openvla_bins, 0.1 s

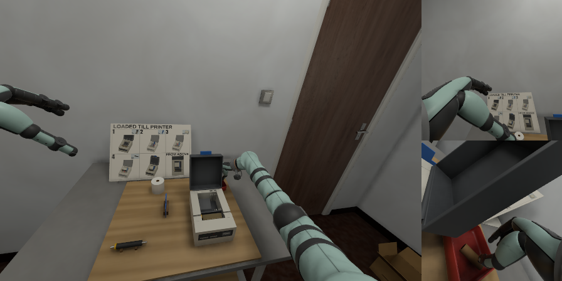R 37 187 800, -28 81 52, -77 -51 38, 16, tips 13 20 104, 13 59 105, 5 37 62. L -229 -21 243, 33 31 89, 56 70 -45, 81, tips 13 10 103, 18 -89 104, 3 -89 105. Base. Camera 1367, 9 -91 -41

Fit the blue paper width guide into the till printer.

129 115 122 128 128 128 51 128 128 128 128 128 128 128 128 128 128 128 128 128 128 128 255 128 128 128 128 128 128 128 128 128 128 128 128
